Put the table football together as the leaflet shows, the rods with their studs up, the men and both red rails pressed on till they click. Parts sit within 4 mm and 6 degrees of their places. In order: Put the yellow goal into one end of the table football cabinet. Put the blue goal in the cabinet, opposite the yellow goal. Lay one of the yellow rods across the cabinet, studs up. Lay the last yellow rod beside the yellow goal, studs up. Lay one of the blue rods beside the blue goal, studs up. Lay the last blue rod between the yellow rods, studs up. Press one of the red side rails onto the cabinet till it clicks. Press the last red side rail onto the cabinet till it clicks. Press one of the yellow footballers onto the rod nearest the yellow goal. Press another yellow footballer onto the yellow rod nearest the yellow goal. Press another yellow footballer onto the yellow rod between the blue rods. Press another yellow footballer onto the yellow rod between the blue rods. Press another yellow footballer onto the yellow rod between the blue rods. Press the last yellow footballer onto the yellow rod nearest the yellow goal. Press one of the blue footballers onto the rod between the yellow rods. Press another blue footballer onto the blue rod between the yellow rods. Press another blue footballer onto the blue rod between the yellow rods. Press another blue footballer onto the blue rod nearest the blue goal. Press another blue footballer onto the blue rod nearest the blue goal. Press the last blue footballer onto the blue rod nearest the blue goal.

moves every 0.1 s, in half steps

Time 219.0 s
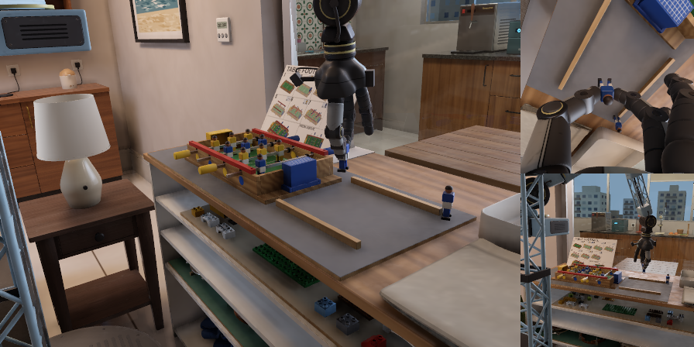C519 R535562470505600508539491592015t500479675i530595676m500517677r470603673e466393466

R451500591500450502500
R449502592500450502500r500494503
R449502592500450502500
R450502593500450502500r500495502
R450502594502452501500
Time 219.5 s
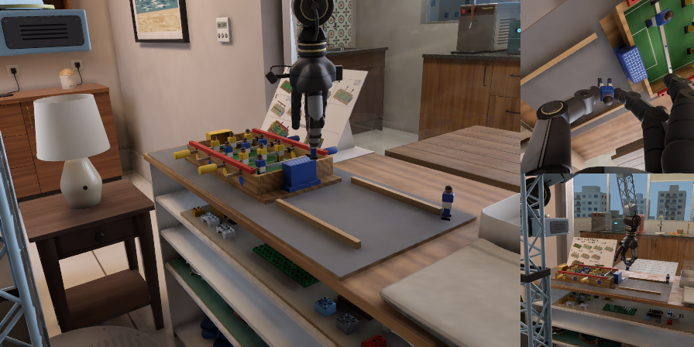C519 R522562495500600509494491599015t500479675i530595676m500517677r470596676e465389475

R450502593502454501500
R450504593502456501500
R448508596502458501500
R450516595504462501500
R451526591504468501500
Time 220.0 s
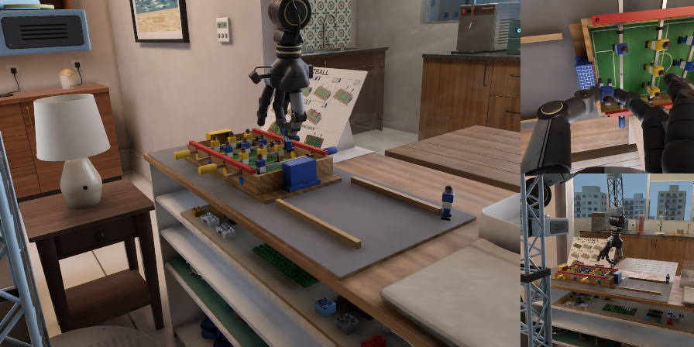C519 R509565521496599510457489590015t500479675i530595676m500517677r470595676e466388486

R461536572502474501500e532546562
R476542541502482501500e535552547
R489536515502490500500e533550525
R498518499
R497504497
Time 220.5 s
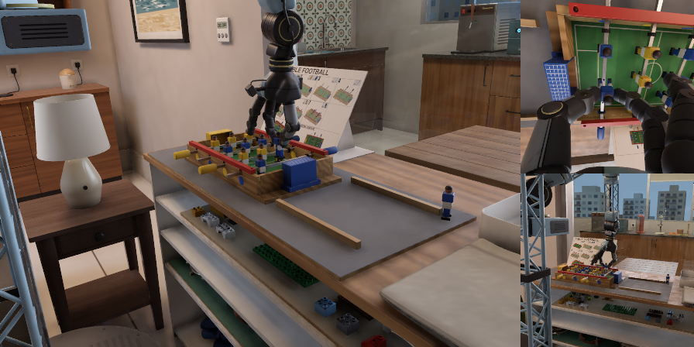C519 R505572528494599511447488584015t500479675i530595676m500517677r470595676e470394494

hold
hold
R499504496500502500500
R497508497
R498512499
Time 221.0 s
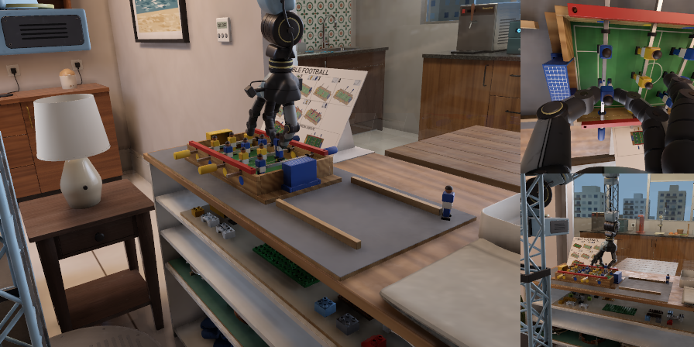C519 R505573528494599511448488584015t500479675i530595676m500517677r470595676e470395494

R498514500
R498516499
R498520499
R500524498500500498500
R500528498
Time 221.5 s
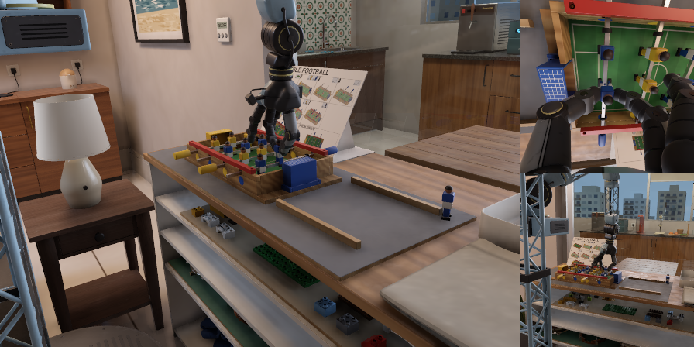C519 R505578528495599510448488584015t500479675i530595676m500517677r470595676e472398495

R498528499
R498526499
R498520499
R498516499
R498512499
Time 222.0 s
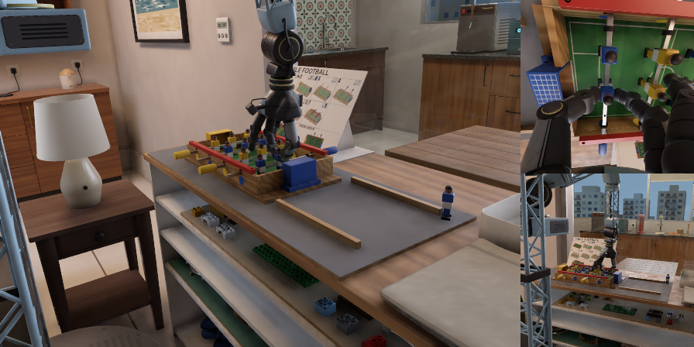C519 R505584528495599510447489584015t500479675i530595676m500517677r470595676e475403496

R498510499
R498510499
R498510499
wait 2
Rt500513495m500479492
R498504499t500505499m500493498
Rt500499500m500500501
R498502499m500501500
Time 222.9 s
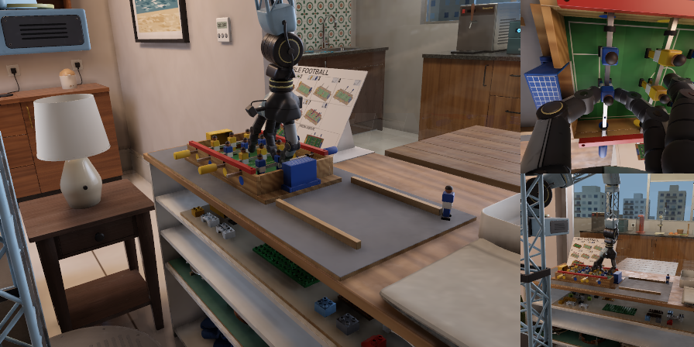C519 R505584528495599510447489584018t500478675i530595676m500519678r470595676e476404496

Rt500499500
R498496500t500499500m500500499
R498474500t500497500m500502500
R500446498t500494500i500510495m500506500r500510495
R502414493500502500500t500493500i500519489m500506500r500519489
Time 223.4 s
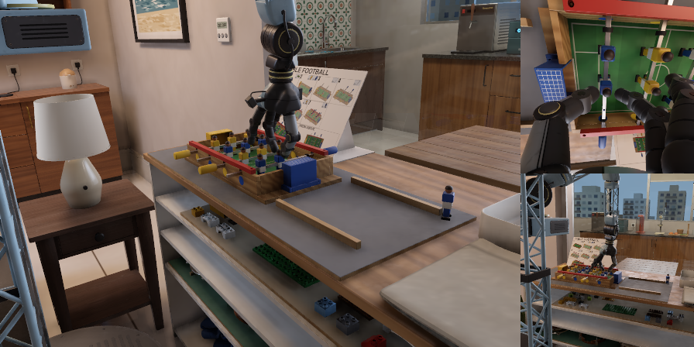C519 R505577528495599510448489584026t500474675i530600674m500523678r470600674e473399496

R513398486500504500500t500496500i500520488r500520488
R544422462500510500500i500518488r500518488
R573462438500518502500i500513491r500512491e508512465
R591490421500526502500i500508494r500508494e526540464
R595500420500530500500i500504496e533550467
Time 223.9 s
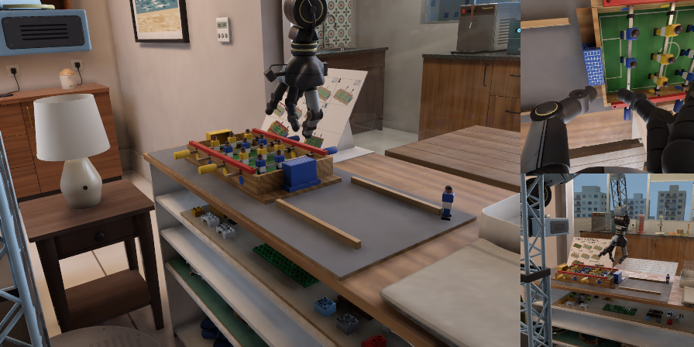C519 R521563515496599511461489592032t500471675i530624658m500526678r470623658e467390485

R591500421500534498500r500502498
R590500423500536498500i500501499
R590502423500538500500i500503497r500501499
R590502423500538500500i500503497r500505496
R590502423500538498500i500505496r500505496
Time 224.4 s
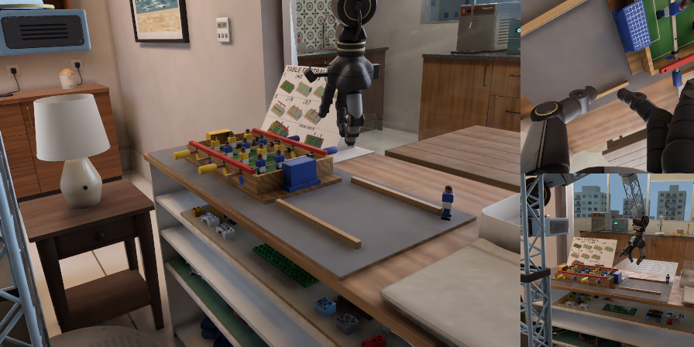C519 R546563494499599511494489599032t500471675i530620661m500526678r470624658e472399474

R588500426501538498500r500502498
R588502426501540498500i500505496
R590502423501538498500
R590502423501536498500r500502498
R590502423501536498500
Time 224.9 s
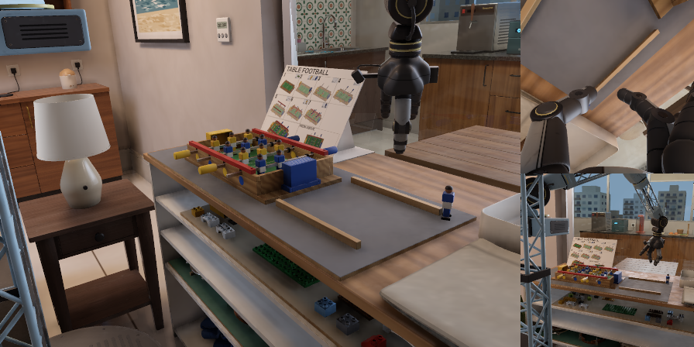C519 R570563474504599512529487595032t500471675i530625657m500526678r470622659e477412468

R592500423501532498500
R588506426501528498500
R571538438501524498500
R549568456501518498500
R523576478500510498500
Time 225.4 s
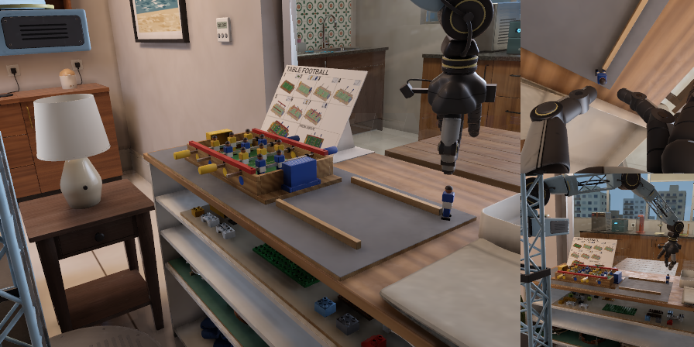C519 R590572458506599513549485586032t500471675i530625657m500526678r470622659e484436462

R504560493
R496532501
R494512501
hold
hold
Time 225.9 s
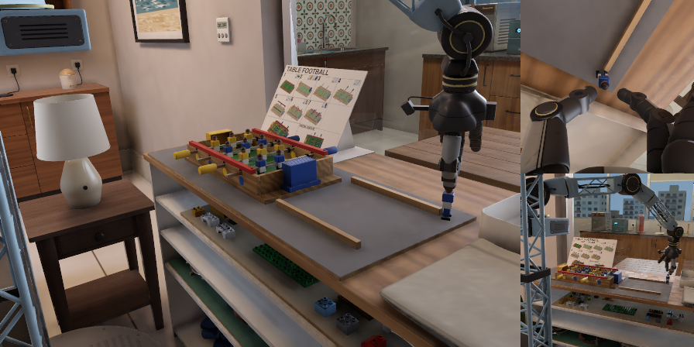C519 R590578458507599512550486586032t500471675i530625657m500526678r470622659e486443462

R492512500500498500500
R490526501500496500500
R491538498500496500500
R493540498500496500500
R496536499
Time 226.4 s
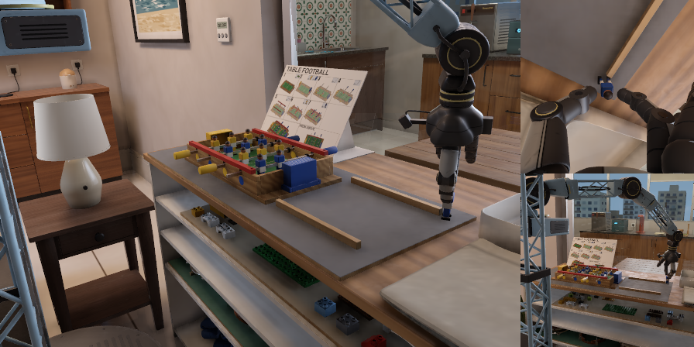C519 R589585458506599512547486587032t500471675i530625657m500526678r470622659e486448462

R496528501
R496516501
hold
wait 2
Rt500501500m500499500r500502498
Rt500504500m500496500
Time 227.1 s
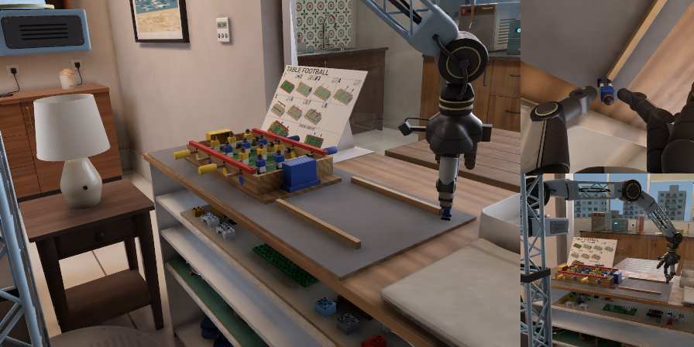C519 R589588459507599512547486587032t500471675i530625657m500526678r470622659e487451462

hold
Rt500504500m500496500r500503497
Rt500504500m500496500
Rm500496500
Rt500504500m500496500
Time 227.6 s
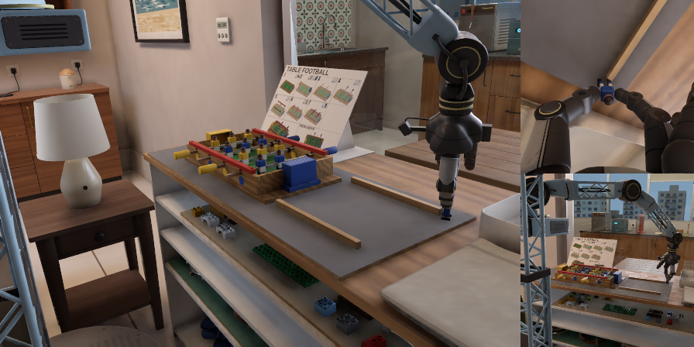C519 R589588459507599512547486587020t500477675i530625657m500520678r470621660e487451462

Rm500496500
Ri500499501m500495498r500503497
Rt500509497i500496504m500484494r500500499
Rt500515493i500493506m500475488r500497503
Rt500518492i500491507m500473487r500494505
R496496499t500519493i500490508m500473488r500494505
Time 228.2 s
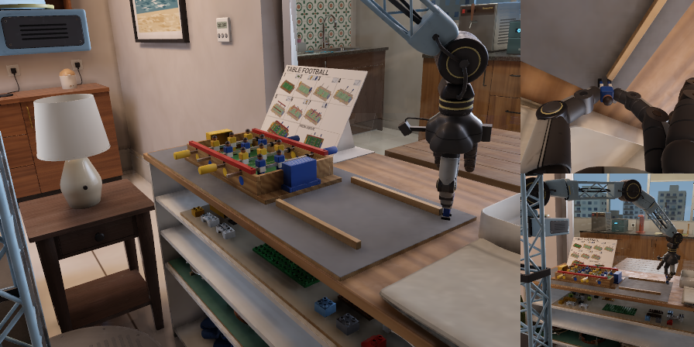C519 R589588459507599512547486587015t500479675i530616664m500517677r470617664e487451462

R496476499500496498500t500518493i500493505r500493505
R494452501500492498500r500494504
R481426515500486500500i500498501r500496503e501470527
R463416534500482500500i500497502r500495503
R444426556498476500500i500495503
